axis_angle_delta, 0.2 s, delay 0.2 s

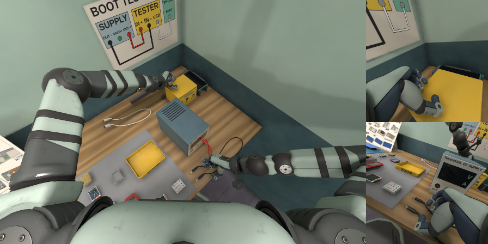R 252 -99 835, -34 40 -85, 77 64 0, 16, tips 14 20 90, 14 59 92, 6 37 62, -8 34 55. L 681 55 898, 20 -58 -79, -97 -22 -8, 23, tips 18 -12 90, 14 -58 91, 5 -37 62, -9 -34 55. Base. Head 1 60. Camera 119 1 1470, 50 1 -87, 2 -100 0

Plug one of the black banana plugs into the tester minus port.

right position: -1.3 2.2 -2.6; rotation: -0.97 0.16 0.19 0.5; gripper: 1.5; thumb: 0.0 0.0 0.0; index: 0.0 0.1 0.0; middle: 0.0 0.0 0.0; ring: 0.0 0.0 -0.1
left position: -0.1 0.0 -0.7; rotation: 0.99 0.16 0.02 0.3; gripper: 2.4; thumb: -0.3 0.1 0.0; index: 0.0 0.0 0.0; middle: 0.0 0.0 0.0; ring: 0.0 0.0 0.0
base: 0.0 0.0 0.0
head: 0.0 -0.1
